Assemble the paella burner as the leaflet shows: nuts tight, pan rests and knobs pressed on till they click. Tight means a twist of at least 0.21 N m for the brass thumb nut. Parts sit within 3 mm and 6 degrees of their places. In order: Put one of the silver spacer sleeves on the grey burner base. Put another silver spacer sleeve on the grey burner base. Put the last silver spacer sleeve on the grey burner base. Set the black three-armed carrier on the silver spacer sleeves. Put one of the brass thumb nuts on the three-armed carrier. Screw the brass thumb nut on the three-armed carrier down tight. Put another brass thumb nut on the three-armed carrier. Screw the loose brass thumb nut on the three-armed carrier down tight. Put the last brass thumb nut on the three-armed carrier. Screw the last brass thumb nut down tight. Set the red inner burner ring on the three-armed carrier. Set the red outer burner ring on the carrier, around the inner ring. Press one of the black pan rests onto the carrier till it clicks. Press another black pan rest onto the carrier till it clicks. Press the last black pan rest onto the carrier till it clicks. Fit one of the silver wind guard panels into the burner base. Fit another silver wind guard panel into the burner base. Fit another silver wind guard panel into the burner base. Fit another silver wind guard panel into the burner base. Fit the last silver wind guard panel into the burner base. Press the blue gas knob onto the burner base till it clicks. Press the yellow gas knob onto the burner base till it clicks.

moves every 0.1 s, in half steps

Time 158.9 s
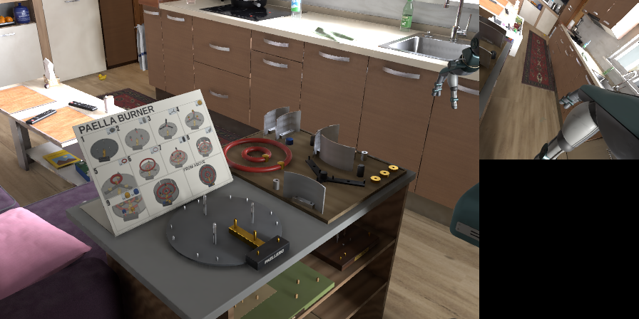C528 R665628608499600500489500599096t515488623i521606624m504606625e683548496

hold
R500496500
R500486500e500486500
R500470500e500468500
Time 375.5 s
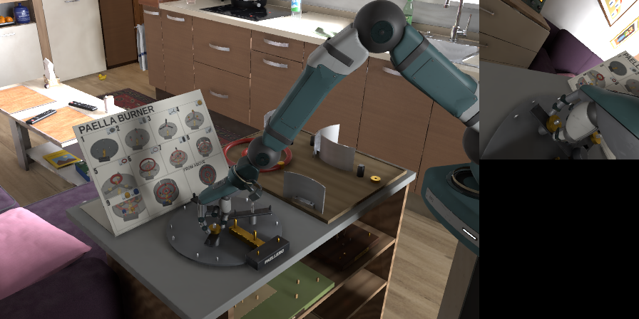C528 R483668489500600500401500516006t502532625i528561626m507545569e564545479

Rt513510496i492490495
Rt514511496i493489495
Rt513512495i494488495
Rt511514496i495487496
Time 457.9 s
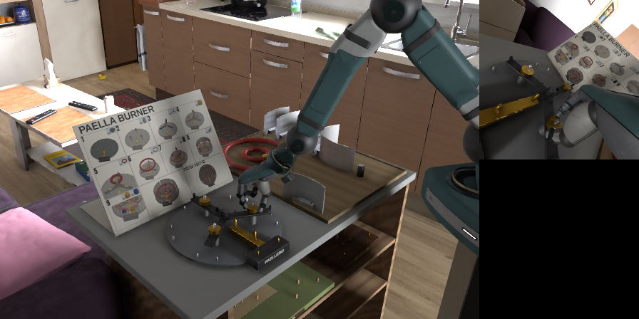C528 R507668511500600500407500536014t516527624i515567626m507544569e574537489

Rt501495499i499504499
Rt498496499i501503499
Rt491499500i508501500
Rt484504500i514496500
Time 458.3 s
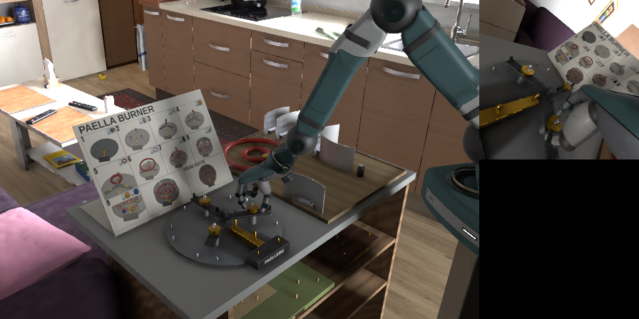C528 R507668511500600500407500536020t514522624i517570625m507544569e574537489

Rt483508500i516492500
Rt490509500i510491500
Rt500511500i501490499
Rt508513499i493487497
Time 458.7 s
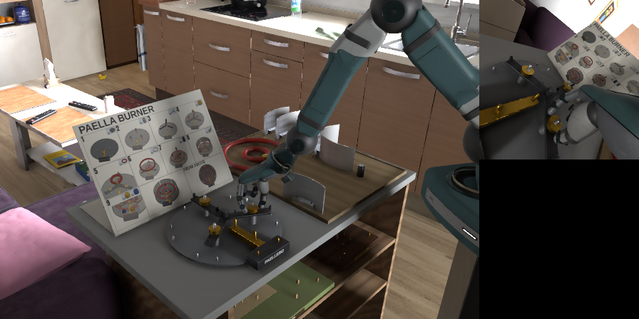C528 R507668511500600500407500536005t499532624i532561625m507544569e574537489

Rt511513498i492486496
Rt512508499i494490497
Rt512508499i494490496
Rt513508498i493491496
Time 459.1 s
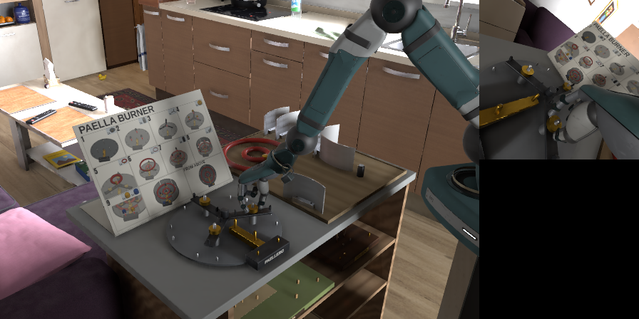C528 R507668511500600500407500536005t502532624i529559625m507544569e574537489

Rt513510497i492491495
Rt514511496i492490495
Rt513512496i492489495
Rt513513496i494487496
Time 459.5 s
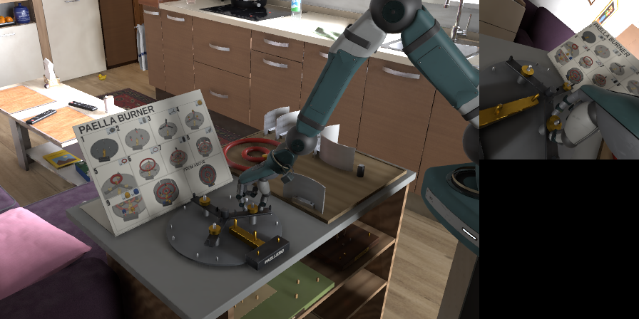C528 R507668511500600500407500536012t509528624i521565625m507544569e574537489

Ri496486496
Rt508515495
Rt503498500i499501500
Rt501495500i499504500
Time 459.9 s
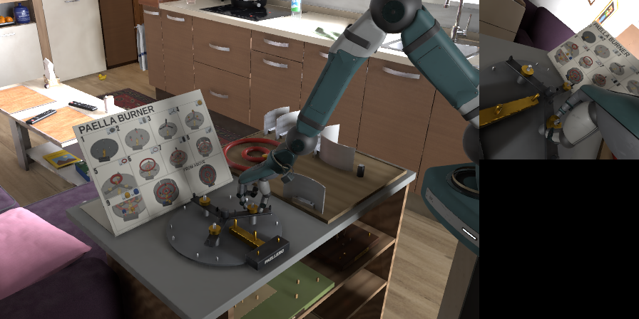C528 R507668511500600500407500536014t516527624i515566625m507544569e574537490

Rt500495500
Rt494497500i505502500
Rt486502500i512498500
Rt482507500i516494500
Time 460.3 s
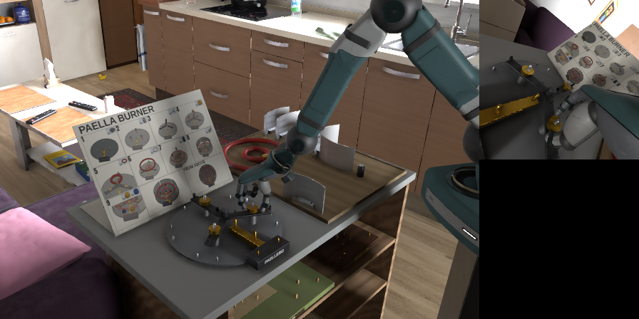C528 R507668511500600500407500536019t510523624i520570626m507544569e574537489

Rt487509499i513492499
Rt496510500i504491499
Rt505512499i496488497
Rt510514498i492486496
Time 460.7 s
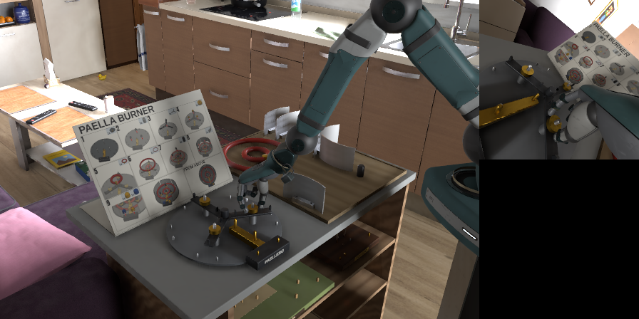C528 R507668511500600500407500536004t499533624i531560625m507544569e574537489

Rt512508499i493490497
Rt512508499
Rt513508498i494490496
Ri493490496
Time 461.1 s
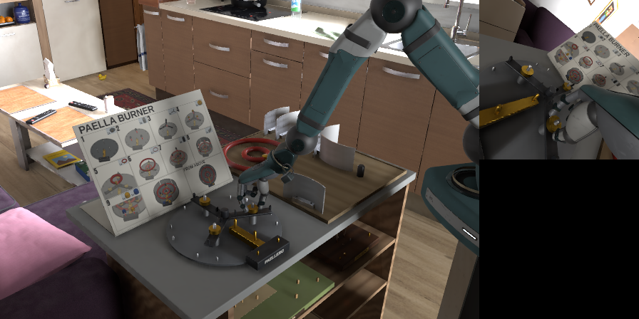C528 R507668511500600500407500536006t502531624i528561625m507544569e574537489

Rt513510497i492490495
Rt514511496i493489495
Rt514513496i494488496
Ri495487496
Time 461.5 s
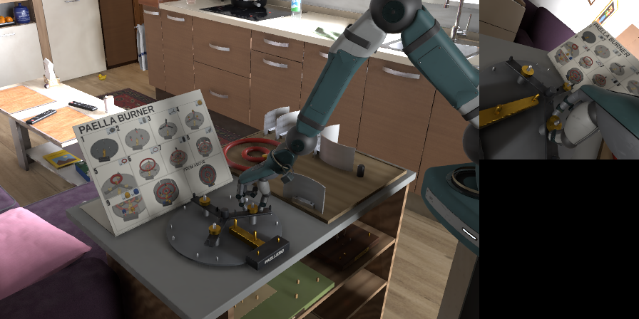C528 R507668511500600500407500536012t511527624i520565625m507544569e574537489

Rt509515496i497486496
Rt504499500i498500500
Rt502496500i499503500
Rt501495500i499504500
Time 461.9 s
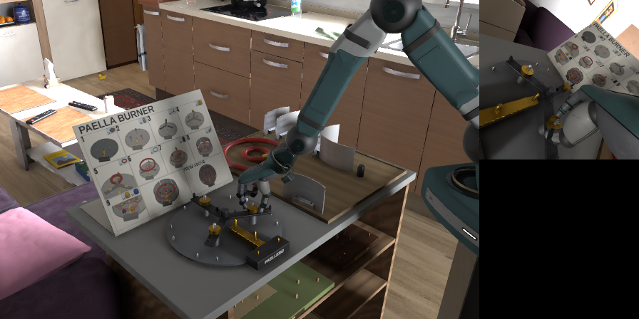C528 R507668511500600500407500536016t516525624i515568626m507544569e574537489

Rt497497499i503503499
Rt489500499i510500499
Rt483505500i515495500
R500500500t484508500i515492500
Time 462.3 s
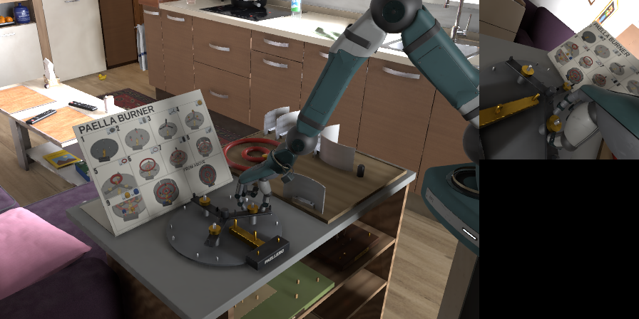C528 R507668511500600500407500536018t506524624i525569625m507544569e574537489

Rt492509500i508491500
Rt502511499i499489498
Rt509514499i492487497
Rt511513498i492487496
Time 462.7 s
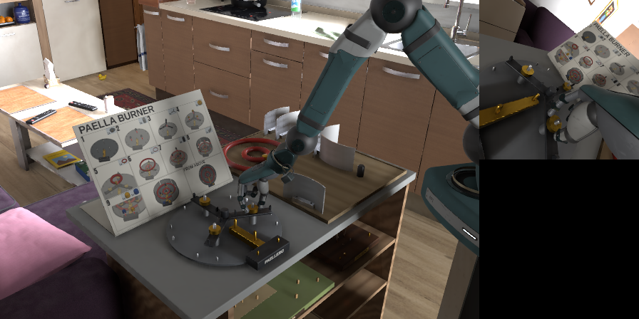C528 R507668511500600500407500536003t500533624i531559625m507544569e574537489

Rt512508499i494490497
Ri494491496
Rt513508498i493491496
Rt513509497i492490495
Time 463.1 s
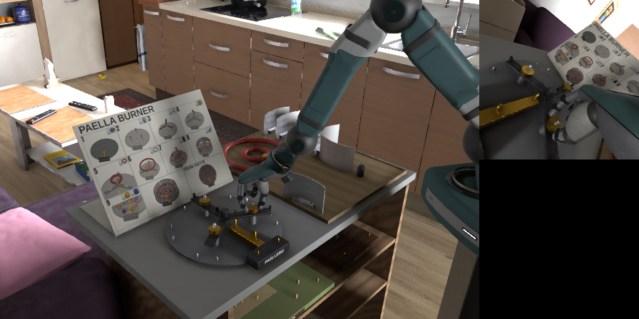C528 R507668511500600500407500536006t502532624i528560625m507544569e574537489

Rt514510497i492490496
Rt514512496i493489495
Rt512514496i494487496
Rt510515496
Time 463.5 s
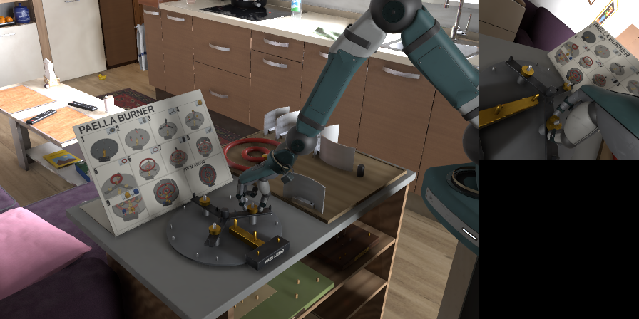C528 R507668511500600500407500536012t512527624i518566625m507544569e574537489

hold
Rt503497500i498502500
Rt502495499i499504499
Rt499495499i500504499
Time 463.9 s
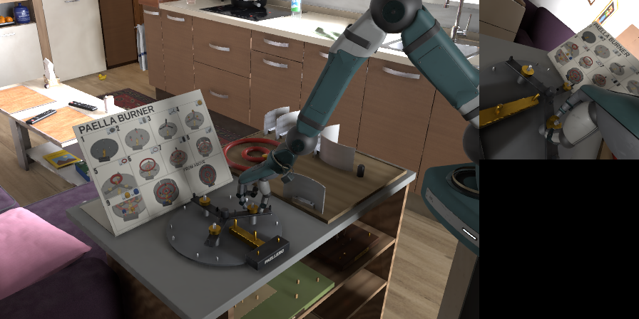C528 R507668511500600500407500536016t517525624i515569625m507544569e574537489

Rt492498500i507501500
Rt485502500i514497500
Rt483507500i516493500
Rt488509500i511492500
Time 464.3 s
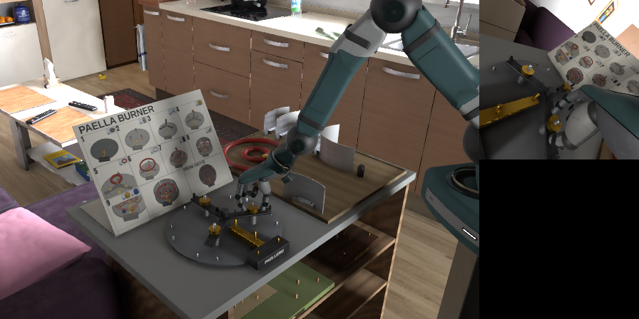C528 R507668511500600500407500536017t506524624i525569625m507544569e574537489

Rt498510500i502490499
Rt507513499i495487497
Rt511514498i492486496
Rt512509499i493490497
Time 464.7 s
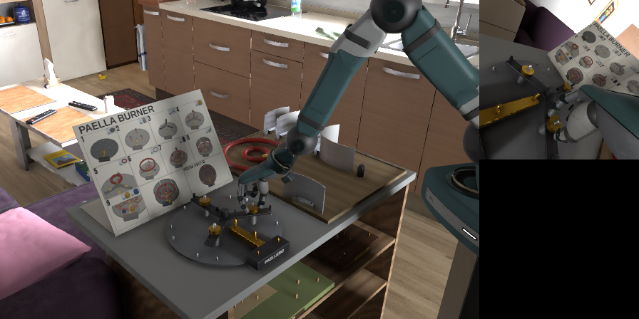C528 R507668511500600500407500536003t500533624i531559625m507544569e574537489

Rt512508499
Rt512508498i493491496
Rt513509497i493490495
Rt513511496i492490495
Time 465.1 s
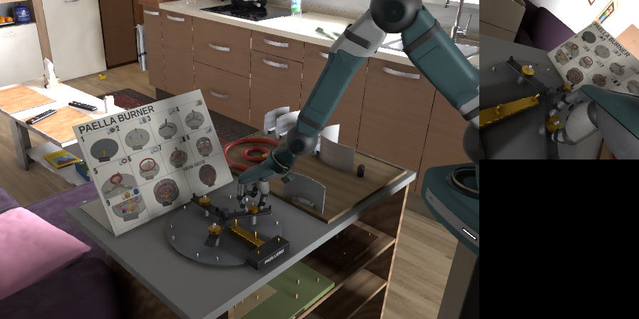C528 R507668511500600500407500536008t504530624i527562625m507544569e574537489

Rt513512496i492489495
Rt512513496i493488496
Rt511514496
hold
